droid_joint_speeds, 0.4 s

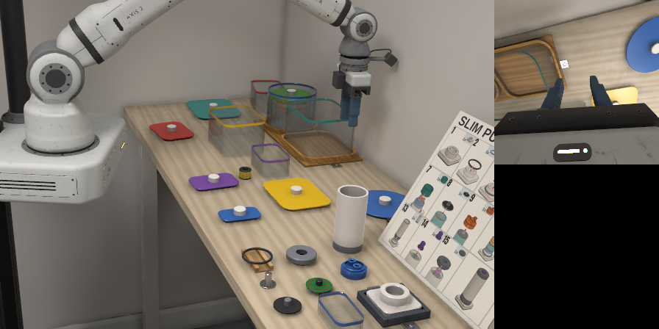R joints -15 49 70 0 61 0, 704 177 140, 0 0 -100, 26 -97 0, 44. Torso joints 564. Base. Camera 490 -1417 671, -1 92 -38, 100 3 4

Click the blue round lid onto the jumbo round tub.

[0.32, 0.19, -0.20, 0.00, 0.00, -0.32, 0.60, 0.000, 0.000, 0.000, 0.000]
